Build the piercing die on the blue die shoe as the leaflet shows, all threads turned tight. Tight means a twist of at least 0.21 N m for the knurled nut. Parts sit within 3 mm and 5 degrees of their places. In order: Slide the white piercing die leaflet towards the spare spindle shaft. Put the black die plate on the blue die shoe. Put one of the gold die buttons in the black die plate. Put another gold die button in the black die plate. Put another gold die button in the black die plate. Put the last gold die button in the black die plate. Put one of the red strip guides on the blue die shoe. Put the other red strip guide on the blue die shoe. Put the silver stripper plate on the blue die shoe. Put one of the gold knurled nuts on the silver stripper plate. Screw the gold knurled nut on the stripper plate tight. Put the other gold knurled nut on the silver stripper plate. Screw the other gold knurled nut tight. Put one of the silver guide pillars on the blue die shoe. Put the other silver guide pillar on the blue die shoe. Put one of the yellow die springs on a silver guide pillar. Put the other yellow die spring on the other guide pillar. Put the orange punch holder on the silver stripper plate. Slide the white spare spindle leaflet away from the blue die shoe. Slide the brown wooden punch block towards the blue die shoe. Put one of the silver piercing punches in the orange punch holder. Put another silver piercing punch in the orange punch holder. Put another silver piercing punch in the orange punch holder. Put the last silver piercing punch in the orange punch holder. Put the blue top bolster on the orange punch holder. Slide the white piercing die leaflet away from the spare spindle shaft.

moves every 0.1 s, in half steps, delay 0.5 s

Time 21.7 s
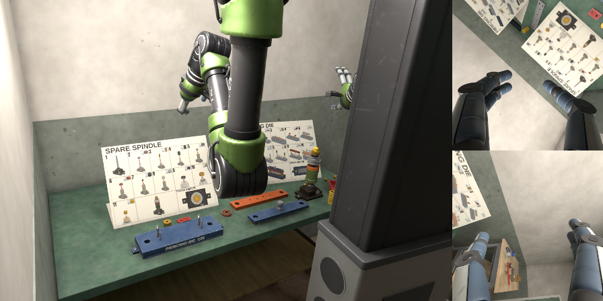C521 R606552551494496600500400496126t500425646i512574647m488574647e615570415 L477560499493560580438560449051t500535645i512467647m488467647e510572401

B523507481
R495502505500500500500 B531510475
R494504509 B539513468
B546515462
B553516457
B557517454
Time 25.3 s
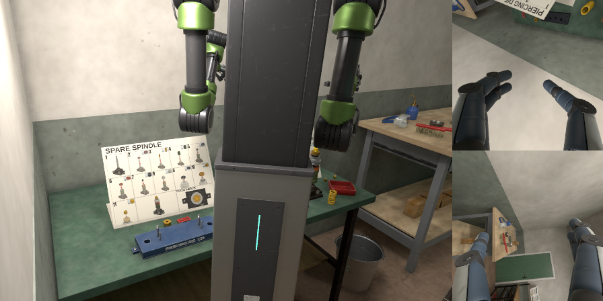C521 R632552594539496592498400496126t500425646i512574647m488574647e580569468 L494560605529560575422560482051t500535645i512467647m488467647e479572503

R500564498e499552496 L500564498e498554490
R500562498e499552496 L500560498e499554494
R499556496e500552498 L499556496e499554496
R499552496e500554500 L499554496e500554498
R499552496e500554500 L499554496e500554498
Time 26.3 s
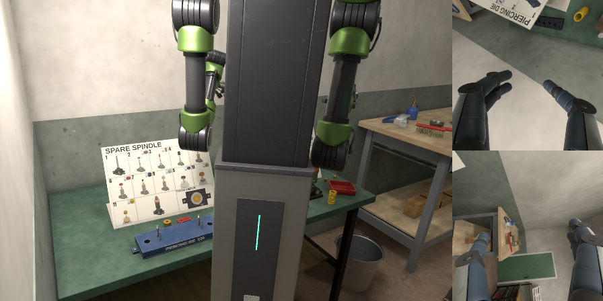C521 R632571594539496592498400496126t500425646i512574647m488574647e579586467 L493578605529560575422560483051t500535645i512467647m488467647e479589501

R500552498e500554500 L500552498e500554500
R500552498e500554500 L499552496e500554500
R500552498e500554500 L499552496e500554500
R500552498e500554500 L499552496e500554500
R500552498e500554500 L500552498e500554502
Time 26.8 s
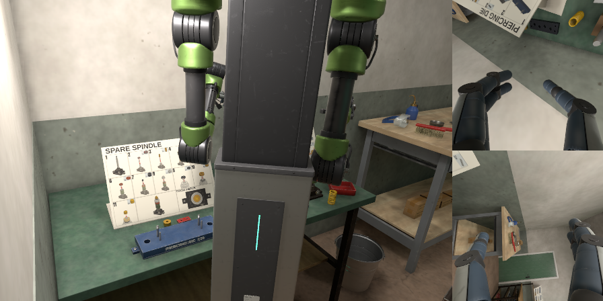C521 R632582594539496592498400496126t500425646i512574647m488574647e579597467 L493589605529560575422560482051t500535645i512467647m488467647e479600501

R499552496e500554500 L500552498e500554502
R499548496e500554502 L500548498e501554506
R501540496e501556506 L500540498e502554512
R502528498e501542506 L500526498e502540510
L500514498
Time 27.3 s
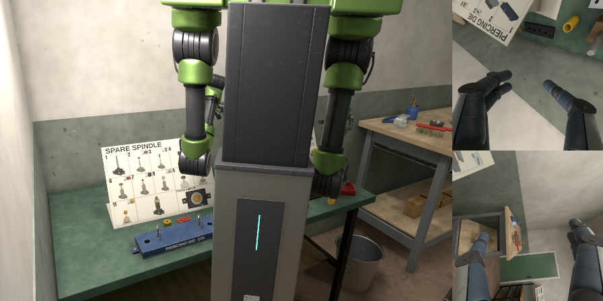C521 R632593594539496592498400496126t500425646i512574647m488574647e579608467 L493600605529560575422560482051t500535645i512467647m488467647e479611501

R500504498
hold
hold
hold
hold
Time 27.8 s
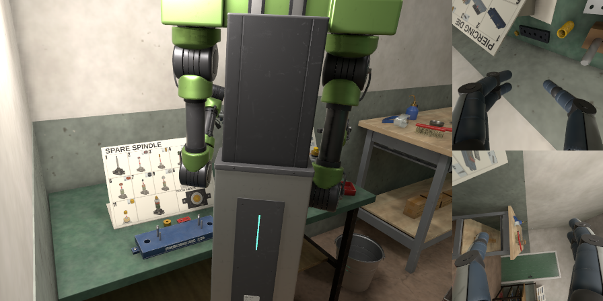C521 R632602593539496592498400496126t500425646i512574647m488574647e579619467 L493610605529560575422560482051t500535645i512467647m488467647e479622502

L510496500500508508500
L523492501497518517500
L540488508496532529500
L551484518495540536500
L562480532494548540500
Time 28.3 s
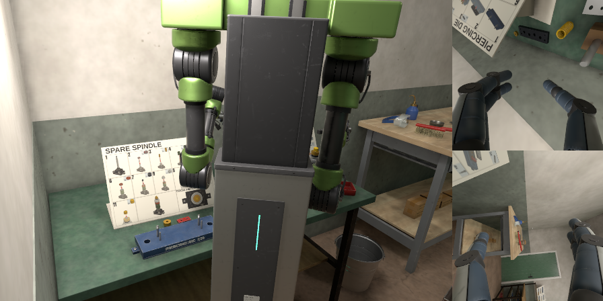C521 R632603593539496592498400496126t500425646i512574647m488574647e580620468 L493610605529560575422560482051t500535645i512467647m488467647e479623502

L568478541493550542500
L574478550488552541500
L579476555488552541500
L584474558486554540500
L588474557486554538500
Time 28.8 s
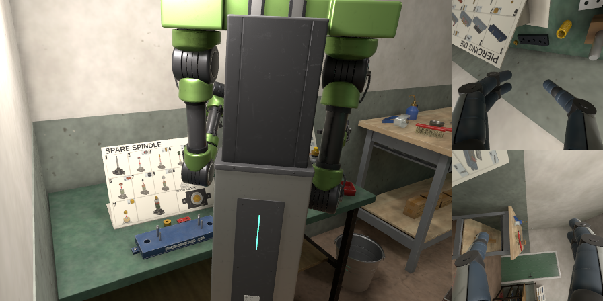C521 R632603593539496592498400496126t500425646i512574647m488574647e580620468 L500608607532566568411546497051t500535645i512467647m488467647e481623508

L592474556483554536500
L595474553483554536500
L601474552483554534500
L604476547483556534500
L605476543480556533500
